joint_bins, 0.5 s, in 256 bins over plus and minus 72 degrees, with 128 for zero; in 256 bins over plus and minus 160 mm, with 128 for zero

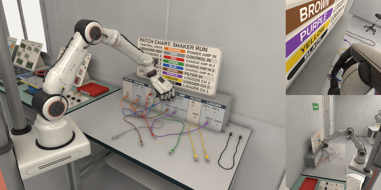R joints -11 31 93 -56 52 101, 753 42 119, 22 19 -96, 36 -93 -10, 0, tips 20 53 154, 27 80 157, 9 64 89, -14 61 79, -31 59 72. Torso joints 501. Base. Camera -88 -875 705, 54 74 -41, 82 -58 3

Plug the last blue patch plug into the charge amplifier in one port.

128 128 128 128 128 128 14 129 120 129 127 136 129 128 127 132 128 127 129 127 128 129 128 128 128 128
